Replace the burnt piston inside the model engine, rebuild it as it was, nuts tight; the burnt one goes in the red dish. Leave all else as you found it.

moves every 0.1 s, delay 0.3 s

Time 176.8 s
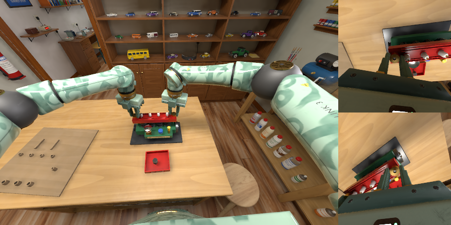C546 R502611352500600501592501461026e561541313 L453612349500600500592501461026e402550297

R497499499500558500500 L500500499500558500500
R497499500500557500500e501511499 L500500499500556500500
R499499501500557500500 L501500499500557500500
R500499501500555500500 L501500499500555500500
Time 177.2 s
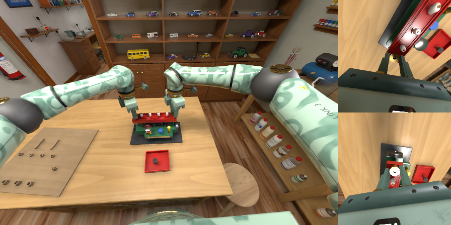C546 R502611352500600500531500405027e562543313 L452612349500600501531501405028e402555296

R501500500500547500500 L501500498500547500500
R501500500500535500500 L500500498500535500500
R500500500500519500500 L500500498500519501500
hold
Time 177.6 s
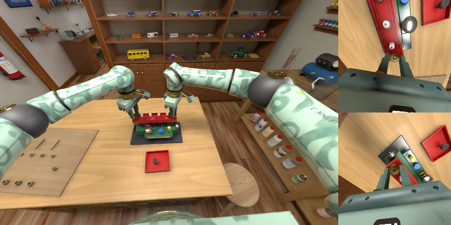C546 R501611352500600500452500412027e562547313 L452612350500600501453501412027e403560296

L500500498499503500500
hold
hold
R500499499500501500510 L500500498500501500510
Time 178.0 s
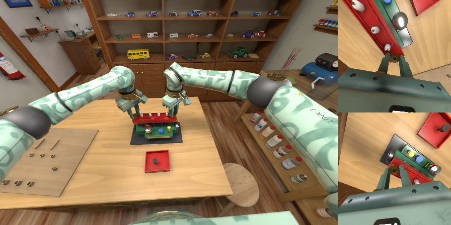C546 R501611352500600500433500425027e562549313 L453612350500600501434500425027e403561296

R500499499500501500507 L500500498500501500507
hold
hold
R500498500 L499498500
